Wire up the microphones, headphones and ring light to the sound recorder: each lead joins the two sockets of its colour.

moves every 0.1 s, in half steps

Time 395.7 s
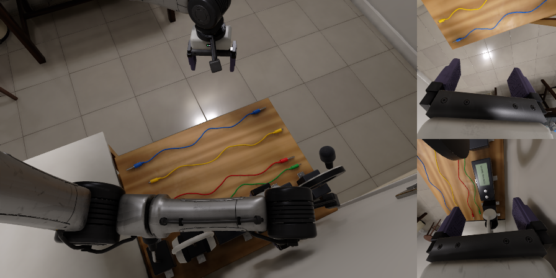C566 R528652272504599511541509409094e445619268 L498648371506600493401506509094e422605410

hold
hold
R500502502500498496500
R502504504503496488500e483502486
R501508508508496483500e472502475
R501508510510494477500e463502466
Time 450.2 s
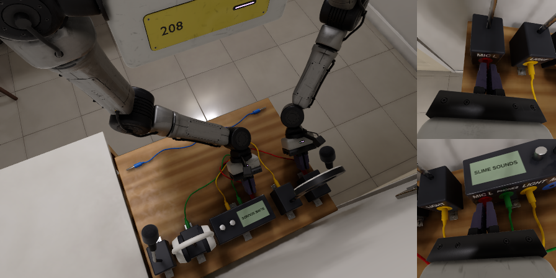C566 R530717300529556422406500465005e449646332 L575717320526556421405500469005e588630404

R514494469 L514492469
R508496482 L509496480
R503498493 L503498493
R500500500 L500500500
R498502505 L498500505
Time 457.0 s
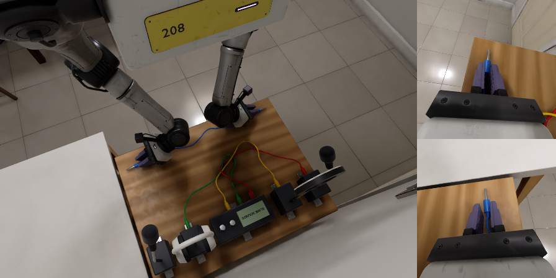C566 R436724327424553462455500589015e422636364 L539724379576552537544500410007e520635409

L503504497499500502500
hold
hold
hold
R499496497500498500500 L502498496499502502500
R499486493500494500500e480496500 L501488492499506502500e510498513
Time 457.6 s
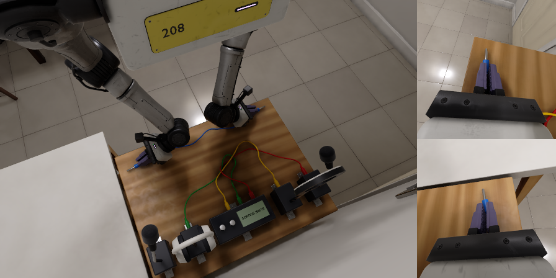C566 R436724327424553462455500589005e422636364 L539724379576553538544500410005e520635409

R499470487501490498500e465490504 L498472484499512502500
R500458480503484497500e455484509 L494458473499518502500
R501448468504478495500e445480506 L491448457498526504500
R503442458502472495500e436480501 L488442442498532505500
R505442450502468495500e436480492 L484444432499536508500
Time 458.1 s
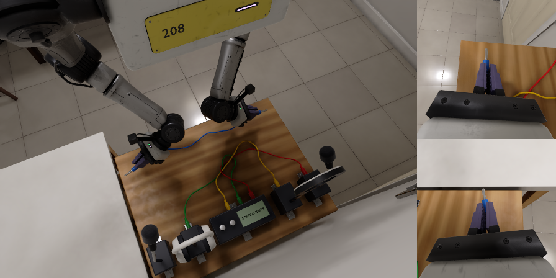C566 R436712320433557451441500581005e409632365 L537713370580557522526500404005e523632416

R505450450504468495500e439482484 L481450428499538508500
R506462450504468495500e445486476 L476460426499538506500
R506472450504468495500 L473472427498538505500
R507482453503466497500 L470484428498540504500
R507492453503466497500 L470492428500540504500
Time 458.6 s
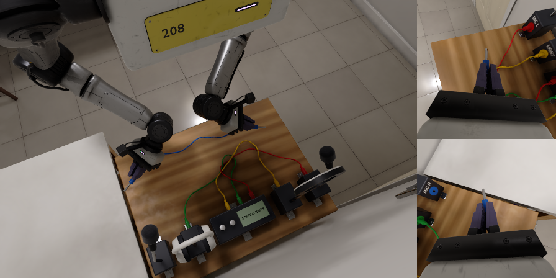C566 R438703308452561437420500560005e396629359 L530703351579561494492500400005e527633416

R509498456503466499500 L468496429500540504500
R509498456503468499500 L463498429499538502500e515520472
R510500458501468498500 L460500432500538500500e514520467
R510500458498468499500 L461502430500540500500
R511500461497466501500e471494452 L458502431498540499500
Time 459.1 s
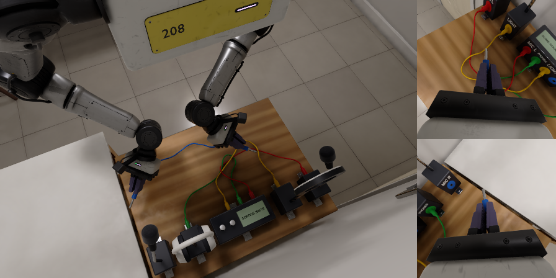C566 R440702296473562426406500534005e387628349 L521703333571562467458500409005e530637408

R512504464497466501500e472496450 L455502434498538499500
R512508464496468500500 L453506433497538497500
R512514464496468500500 L450514434497538497500
R513522466496468500500 L449522438495540496500
R513530466494468499500 L446530439495540496500
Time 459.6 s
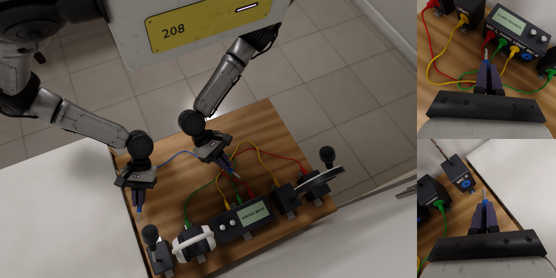C566 R443705287496559419400500505005e382627337 L508705316557559443429500429005e530642397

R515538470492468499500 L445538441493538497500e502516435
R517542472492468499500 L447542442493536497500e500516430
R517540472494468499500 L456540446495536498500
R515534472496472500500 L464534452496532498500
R513522475497476501500 L479524463498526499500
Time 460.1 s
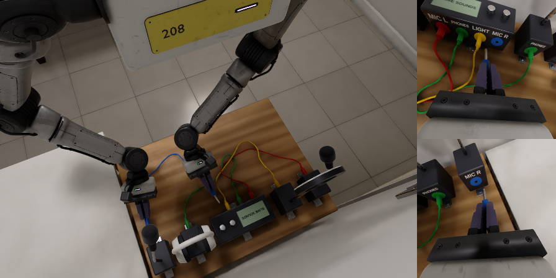C566 R447714280517554418402500479005e384630328 L497714302539554426412500453005e530645381

R514512478498480499500 L491514470498522499500
R511506485498486499500 L500504480498514499500
R507502490500492500500 L503500488500508500500
R502500495 L500500496
L501500498500502500500
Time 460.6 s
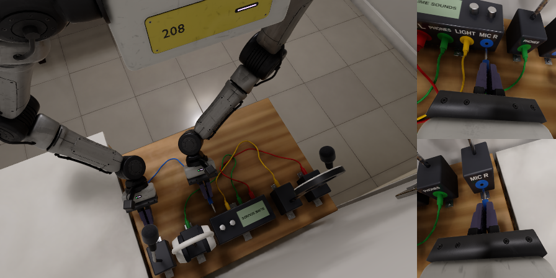C566 R450717276528553420406499466005e384630323 L495717296529553420406500466005e532646378

hold
hold
hold
hold
R501500498501498498500 L502500496
R503500497 L503500493
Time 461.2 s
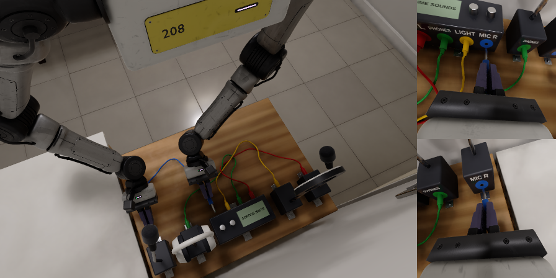C566 R450717275529553420406500466005e384630323 L495717296528553420406500467005e533646378

R504500491500496500500 L505500489
R507502490 L506500485
R506500487498498499500 L506500485
R506500485 L506500485
R507498484 L506500485
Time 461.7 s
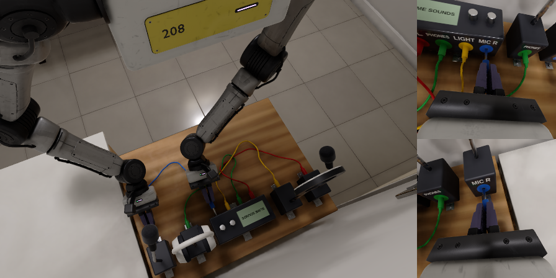C566 R451717273531552421407500464005e385631321 L497717293528553420406500467005e533646376

R507498484e504502486 L506498485
R506498487 L506498487
R504500491 L504498491
hold
hold
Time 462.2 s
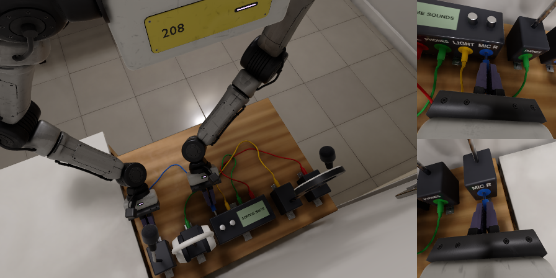C566 R452717271531553421407500464005e385631320 L497717291528553420406500467005e533646375

hold
R505498489 L506498487
R507498484 L508498482
R511496474 L511498474e510502482
R514496467 L514496469e511502481
R515494465 L514494467e508500482
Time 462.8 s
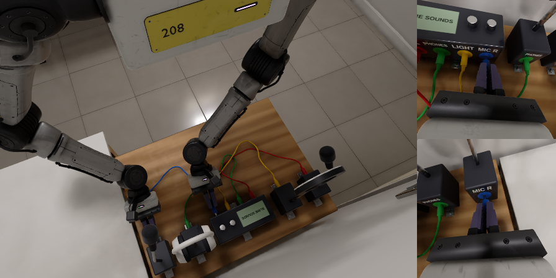C566 R453717269530554421407500464005e386631318 L498717289528554421406500467005e534647373

R516492463 L517494462
R520492454 L520492454
R522490449 L521492452
R522490449 L519492456
R520490454495500498500 L518490458
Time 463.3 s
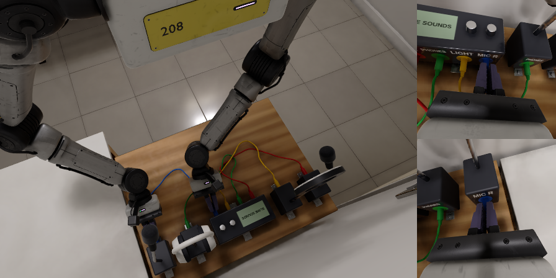C566 R454717267530555422407500464005e387632317 L499717286528555421406500467005e535647371

L519490456
hold
R518490458
hold
R518490460 L518490458
R515492465 L517492462
